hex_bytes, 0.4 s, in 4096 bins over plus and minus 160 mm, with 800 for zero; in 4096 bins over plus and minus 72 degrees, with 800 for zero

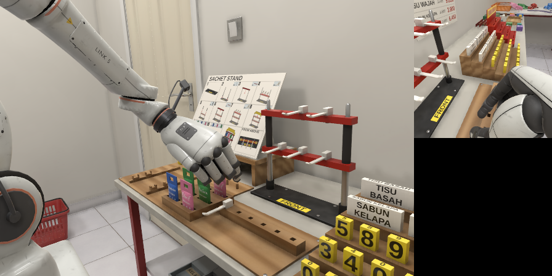R 39 257 707, 44 83 35, 59 2 -81, 7, tips 22 46 177, 22 87 178, 9 62 105, -14 57 94, -30 55 85. Base. Camera 376, -1 22 97, 100 7 0

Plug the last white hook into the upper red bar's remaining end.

65D7C294E800800800F1D800800800800800800800800800800800800800800800800800800
